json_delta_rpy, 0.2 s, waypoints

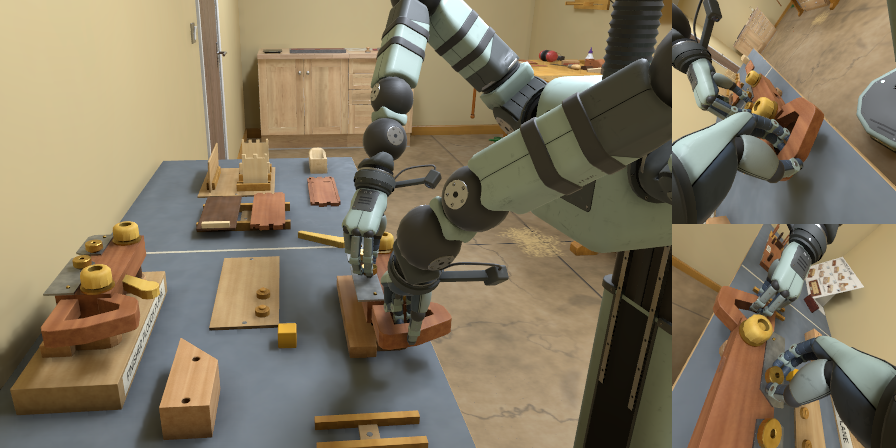R 434 -28 964, 0 0 -100, 61 79 0, 17, tips 12 24 104, 20 54 105, 5 53 104, -9 35 47. L 419 117 936, 0 0 -100, 9 100 0, 18, tips 12 -24 104, 21 -56 105, 5 -53 105, -8 -36 47. Base. Camera 675 746 1357, -22 -90 -37, -97 24 0

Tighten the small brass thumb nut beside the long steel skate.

{"right": {"position": {"x": 1.0, "y": 0.1, "z": 0.5}, "rotation": {"roll": 0.0, "pitch": -0.2, "yaw": -25.7}, "grip": 0.03, "thumb": {"thumb_x": 2.6, "thumb_y": 13.8, "thumb_z": -4.0}, "index": {"index_x": -1.8, "index_y": -8.5, "index_z": -2.4}, "middle": {"middle_x": -0.2, "middle_y": -6.0, "middle_z": -2.6}, "ring": {"ring_x": -0.5, "ring_y": 0.3, "ring_z": -0.4}}, "left": {"position": {"x": 0.0, "y": 0.5, "z": 0.1}, "rotation": {"roll": 0.0, "pitch": 0.0, "yaw": -0.1}, "grip": 0.04, "thumb": {"thumb_x": 0.7, "thumb_y": -22.8, "thumb_z": -8.1}, "index": {"index_x": -1.5, "index_y": 10.3, "index_z": -3.1}, "middle": {"middle_x": 0.4, "middle_y": 10.2, "middle_z": -4.3}, "ring": {"ring_x": 0.0, "ring_y": -0.1, "ring_z": 0.0}}, "base": {"forward": 0.0, "left": -0.1, "turn_left": 0.0}}
